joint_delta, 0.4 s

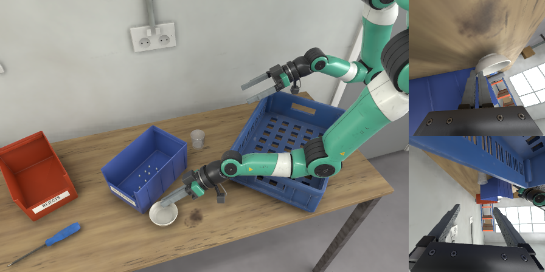R joints -23 -26 140 -1 -51 9, 317 -64 198, 83 35 -44, -33 94 13, 80. L joints 7 12 73 -25 -33 9, 506 313 37, 75 32 -58, -16 94 30, 5. Torso joints 328. Base. Camera 279 761 825, 16 -68 -72, -98 -22 0

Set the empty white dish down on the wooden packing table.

R500500500501500500500 L499505470489518516495 B500500500
